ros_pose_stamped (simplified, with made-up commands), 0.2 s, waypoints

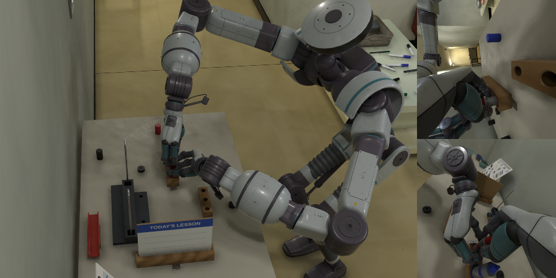R 760 1 122, 1 0 -100, 65 76 1, 18, tips 21 37 153, 34 76 155, 9 76 154. L 760 5 71, 65 -55 -53, 64 77 0, 16, tips 21 -40 153, 34 -78 154, 9 -75 155. Base. Camera 1307 1384 1384, -35 -70 -62, -91 41 4
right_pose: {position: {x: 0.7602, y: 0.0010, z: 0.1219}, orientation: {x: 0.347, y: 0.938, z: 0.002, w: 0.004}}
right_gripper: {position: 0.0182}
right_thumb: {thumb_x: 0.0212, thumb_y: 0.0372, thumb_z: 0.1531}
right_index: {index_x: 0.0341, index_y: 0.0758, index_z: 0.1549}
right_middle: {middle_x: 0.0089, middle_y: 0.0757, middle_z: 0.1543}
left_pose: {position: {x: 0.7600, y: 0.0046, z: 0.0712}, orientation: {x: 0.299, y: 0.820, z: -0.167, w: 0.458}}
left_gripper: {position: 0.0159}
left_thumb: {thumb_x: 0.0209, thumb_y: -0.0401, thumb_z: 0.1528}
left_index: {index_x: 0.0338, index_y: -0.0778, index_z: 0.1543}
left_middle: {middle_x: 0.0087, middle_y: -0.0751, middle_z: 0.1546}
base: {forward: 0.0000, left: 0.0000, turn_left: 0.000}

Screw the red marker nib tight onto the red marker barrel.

right_pose: {position: {x: 0.7598, y: 0.0007, z: 0.1214}, orientation: {x: 0.449, y: 0.894, z: 0.001, w: 0.002}}
right_gripper: {position: 0.0023}
right_thumb: {thumb_x: 0.0222, thumb_y: 0.0479, thumb_z: 0.1508}
right_index: {index_x: 0.0331, index_y: 0.0688, index_z: 0.1537}
right_middle: {middle_x: 0.0089, middle_y: 0.0724, middle_z: 0.1531}
left_pose: {position: {x: 0.7601, y: 0.0048, z: 0.0710}, orientation: {x: 0.299, y: 0.820, z: -0.167, w: 0.458}}
left_gripper: {position: 0.0012}
left_thumb: {thumb_x: 0.0230, thumb_y: -0.0542, thumb_z: 0.1488}
left_index: {index_x: 0.0325, index_y: -0.0694, index_z: 0.1518}
left_middle: {middle_x: 0.0087, middle_y: -0.0692, middle_z: 0.1517}
base: {forward: -0.0001, left: -0.0001, turn_left: 0.000}
